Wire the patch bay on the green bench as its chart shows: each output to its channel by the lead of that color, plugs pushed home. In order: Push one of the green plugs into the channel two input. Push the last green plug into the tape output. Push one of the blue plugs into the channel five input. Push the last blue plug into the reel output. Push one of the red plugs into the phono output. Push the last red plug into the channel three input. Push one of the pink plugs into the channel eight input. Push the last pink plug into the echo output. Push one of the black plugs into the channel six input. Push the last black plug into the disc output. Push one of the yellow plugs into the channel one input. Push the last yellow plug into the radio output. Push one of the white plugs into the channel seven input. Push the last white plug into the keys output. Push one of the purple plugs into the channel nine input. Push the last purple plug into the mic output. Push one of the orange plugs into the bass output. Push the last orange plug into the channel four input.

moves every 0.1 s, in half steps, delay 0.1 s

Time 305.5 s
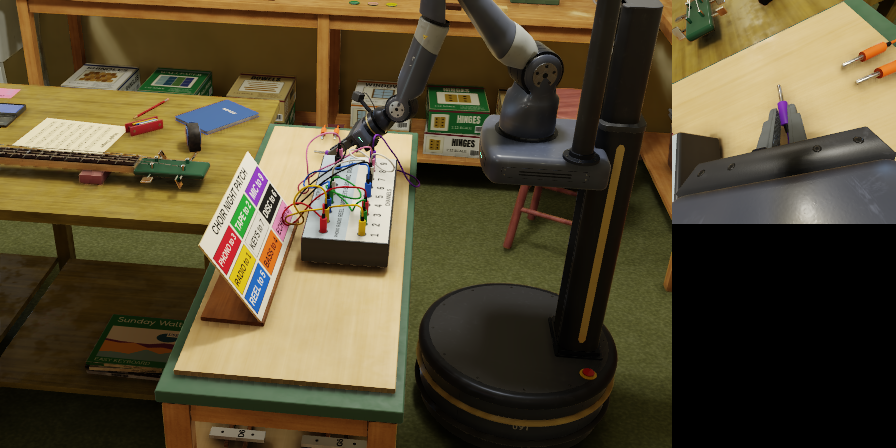C530 R503740769426565520526500597013e568618763

R503410478499500496500
R502412474497500493500
R500420473495502495500
R502434474495502495500
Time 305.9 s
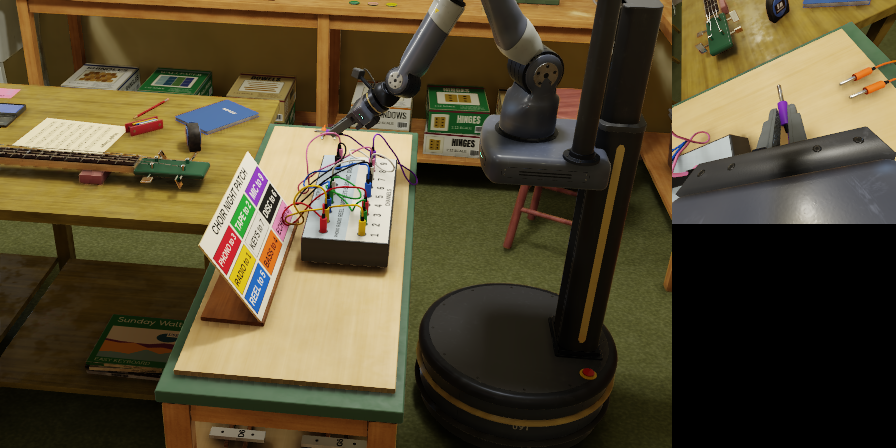C530 R503721764428567519526501597013e584605764

R501448478497502493500
R501454478498502491500
R502458476496502491500
R502462476494502490500
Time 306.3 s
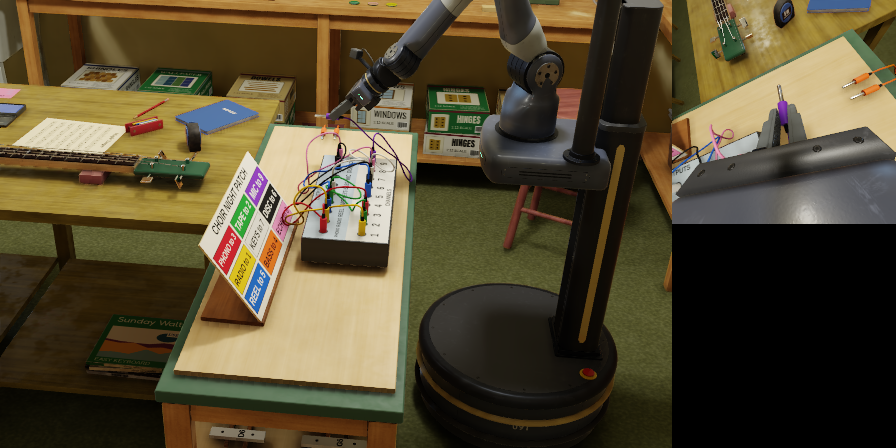C530 R503711759432571519528501596013e591602765

R500462473493502488500
R501464469493502484500
R502466464490504479500
R504470456487506474500
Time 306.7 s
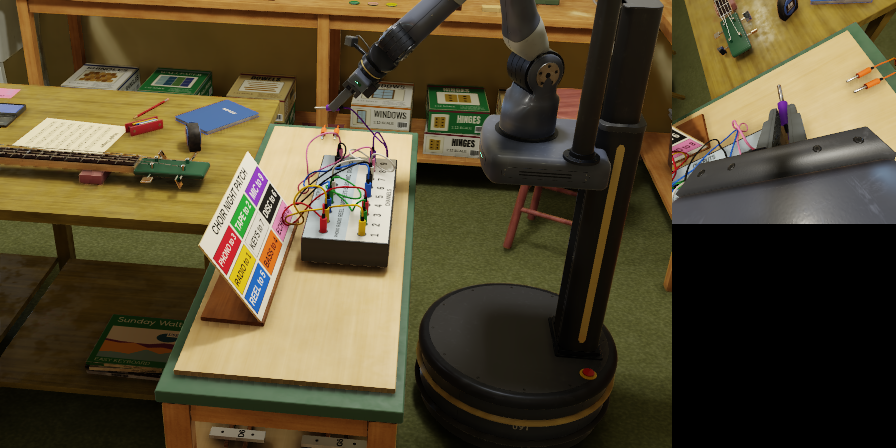C530 R503702751441579516530503595013e597599765

R504474448483508465500
R504480437479508458500
R504490431474510451500
R505498433473510449500
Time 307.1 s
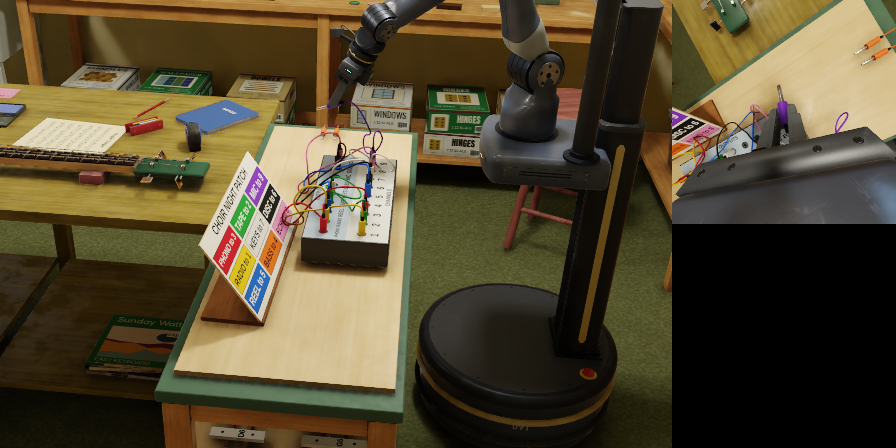C530 R504697739465594507537507593013e592602762

R504504437473510447500
R505510444473510447500
R504516449473512447500
R503518453473512447500
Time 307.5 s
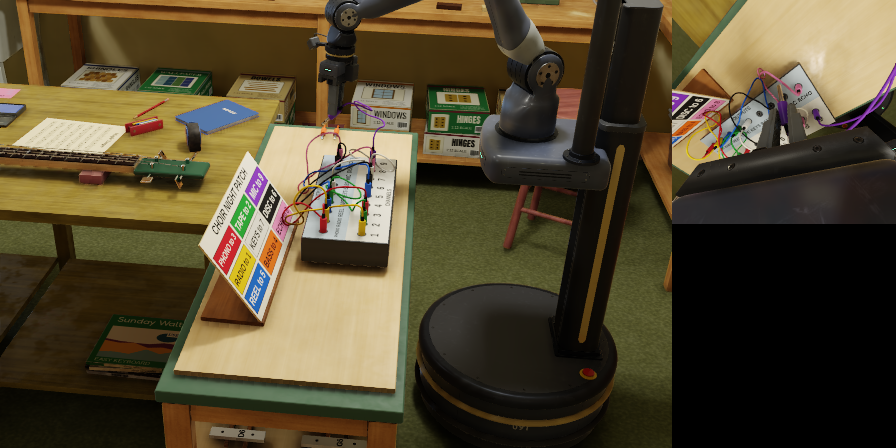C530 R505698725504599489546508588013e575613758

R504524456473512447500
R506532458475510449500
R506542466477510456500
R504550472480508462500
